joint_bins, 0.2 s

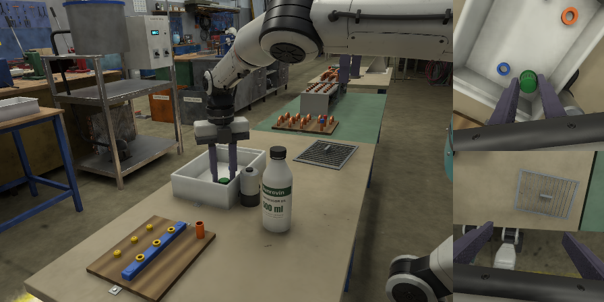R joints 121 53 -98 115 -66 97 -118, 381 -221 274, 0 0 -100, 0 -100 0, 128. L joints 97 10 -126 54 -63 66 171, 594 130 42, 0 0 -100, -71 -70 0, 34. Torso joints 240. Base. Camera 190 714 409, 52 -77 -37, -84 -54 -5

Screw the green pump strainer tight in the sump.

128 128 128 128 128 128 128 255 128 128 128 127 128 129 128 50 128 128 128 128
